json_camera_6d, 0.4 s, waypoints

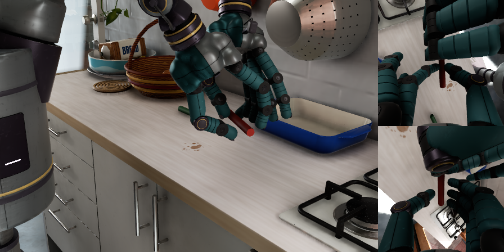R 119 -10 1069, 51 73 46, 81 -59 4, 36, tips 0 -33 231, 37 32 234, 0 32 234, -37 31 234. L 111 -44 1139, -2 99 -10, -96 -5 -26, 13, tips 0 25 232, 37 -124 233, 0 -16 234, -37 -123 232. Camera 501, 0 -94 -35
{"right": {"position": [0.119, -0.010, 1.069], "rotation": [-0.296, -0.351, 0.888, 0.809, -0.586, 0.039], "gripper": 0.036, "thumb": [0.000, -0.033, 0.231], "index": [0.037, 0.032, 0.234], "middle": [0.000, 0.032, 0.234], "ring": [-0.037, 0.031, 0.234]}, "left": {"position": [0.111, -0.044, 1.139], "rotation": [0.268, -0.095, -0.959, -0.963, -0.050, -0.264], "gripper": 0.013, "thumb": [0.000, 0.025, 0.232], "index": [0.037, -0.124, 0.233], "middle": [0.000, -0.016, 0.234], "ring": [-0.037, -0.123, 0.232]}}

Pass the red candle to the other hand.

{"right": {"position": [0.119, -0.010, 1.069], "rotation": [-0.295, -0.350, 0.889, 0.809, -0.586, 0.038], "gripper": 0.026, "thumb": [0.000, -0.029, 0.232], "index": [0.037, 0.026, 0.234], "middle": [0.000, 0.026, 0.234], "ring": [-0.037, 0.025, 0.234]}, "left": {"position": [0.110, -0.045, 1.139], "rotation": [0.273, -0.093, -0.958, -0.962, -0.051, -0.269], "gripper": 0.001, "thumb": [0.000, 0.016, 0.229], "index": [0.037, -0.124, 0.233], "middle": [0.000, -0.001, 0.228], "ring": [-0.037, -0.123, 0.233]}}
